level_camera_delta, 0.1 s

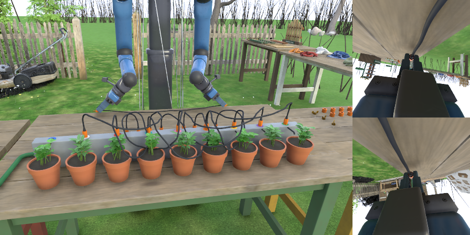R -392 483 1190, -72 68 -13, 15 -2 -99, 12. L 273 483 1303, 72 69 12, -19 3 98, 12. Base. Camera 518, 1 40 91, 100 -2 0

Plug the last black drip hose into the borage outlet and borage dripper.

R499463485494507492488 L500464488492494506488 B500500500
